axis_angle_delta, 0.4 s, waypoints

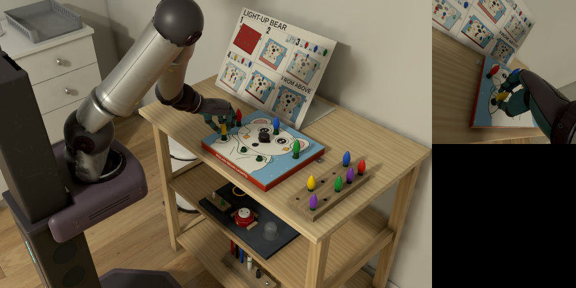R 471 11 71, 20 -10 -97, 93 -28 22, 12, tips 15 31 123, 23 59 125, 6 58 124, -10 43 56, -22 42 51. Base. Camera -244 -885 876, 48 64 -60, 77 -63 -5

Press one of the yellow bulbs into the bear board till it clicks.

position: 0.1 -0.1 0.3; rotation: 0.63 0.73 -0.29 0.1; gripper: 0.0; thumb: 0.0 0.6 -0.2; index: 0.0 -0.3 -0.1; middle: 0.0 -0.3 -0.1; ring: 0.0 0.0 0.0; little: 0.0 0.0 0.0
base: 0.0 0.0 0.0
